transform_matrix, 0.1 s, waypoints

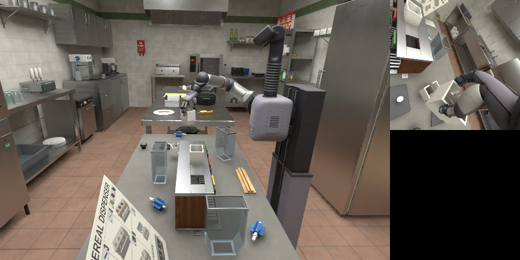R 437 -138 262, -1 0 -100, 81 58 -1, 48, tips 12 8 105, 19 68 105, 5 68 105, -8 37 46. Base. Camera 436 1031 563, -2 -94 -33, -100 2 2
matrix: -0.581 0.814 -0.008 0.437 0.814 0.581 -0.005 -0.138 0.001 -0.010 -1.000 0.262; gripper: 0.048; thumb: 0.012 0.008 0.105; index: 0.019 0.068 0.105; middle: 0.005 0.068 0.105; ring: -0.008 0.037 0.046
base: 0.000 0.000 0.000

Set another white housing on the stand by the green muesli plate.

matrix: -0.368 0.930 0.002 0.441 0.930 0.368 0.001 -0.021 0.000 0.002 -1.000 0.261; gripper: 0.033; thumb: 0.015 0.045 0.095; index: 0.018 0.050 0.102; middle: 0.004 0.049 0.100; ring: -0.008 0.035 0.047
base: 0.001 -0.001 0.000
